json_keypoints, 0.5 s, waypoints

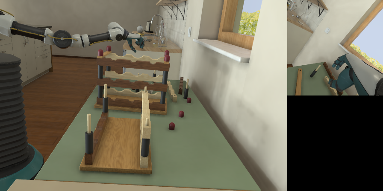R 797 -454 260, 49 -9 -87, 85 -15 50, 39, tips 15 20 124, 24 74 126, 6 74 125, -10 40 66, -21 39 59. Base. Camera -287 -1562 455, 69 65 -32, 70 -71 7
{"arm": {"points": [737.9, -443.8, 364.3, 771.6, -449.7, 245.6, 821.8, -458.5, 274.8], "thumb": [14.8, 20.3, 124.4], "index": [23.6, 74.0, 125.9], "middle": [5.9, 74.0, 125.2], "ring": [-9.7, 39.9, 66.2], "little": [-21.0, 39.0, 59.5]}, "base": [0.0, 0.0, 0.000]}

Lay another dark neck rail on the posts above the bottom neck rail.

{"arm": {"points": [745.7, -426.4, 332.0, 790.7, -433.2, 217.1, 837.8, -441.7, 251.1], "thumb": [14.7, 20.4, 124.4], "index": [23.5, 74.0, 125.9], "ring": [-9.8, 39.9, 66.2], "little": [-21.2, 39.5, 59.2]}}
